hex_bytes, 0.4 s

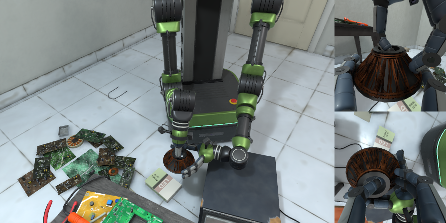R 33 715 577, 4 98 18, 25 -18 95, 15, tips 0 -15 145, 12 18 146, -12 17 145. L 25 742 551, -96 2 -27, -27 7 96, 126, tips 0 75 146, 12 -73 147, -12 -75 146. Camera 1063, -2 66 75, 100 3 0

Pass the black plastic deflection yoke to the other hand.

7FF800800800800800FF58008008008008008008008008008008008008008008002D08006D684A8008DF84580092383F
